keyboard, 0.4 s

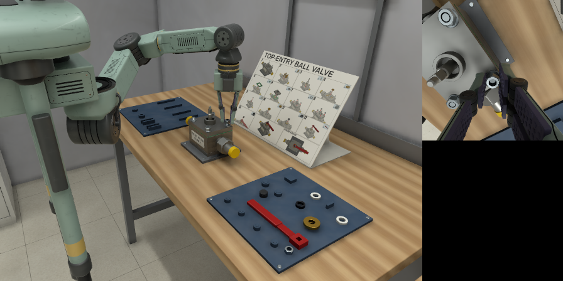R 51 416 976, 0 100 0, 100 0 -4, 16. Base. Camera 534, 0 46 89, 100 0 0

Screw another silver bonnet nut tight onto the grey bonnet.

> d1 s1 e50 x3
